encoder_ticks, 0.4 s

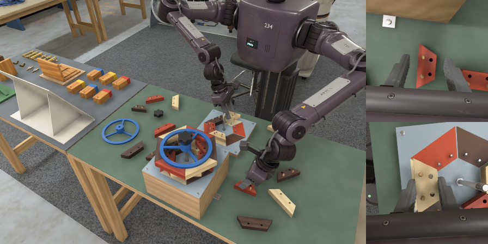R joints 105 25 -116 117 -43 9 -103, 356 39 67, -11 39 -91, 96 26 0, 32. L joints 104 51 -124 77 -50 30 -130, 587 299 56, 12 -39 -91, -95 -30 0, 52. Torso joints 710. Base. Camera 1103 593 822, -49 -58 -65, -73 68 -5
3244,2331,728,3380,1556,2155,879,32,3231,2629,633,2921,1478,2389,573,52,710,0,0,2048

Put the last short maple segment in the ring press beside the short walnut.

3237,2330,724,3379,1560,2147,877,0,3231,2630,633,2921,1478,2389,573,52,710,0,0,2048
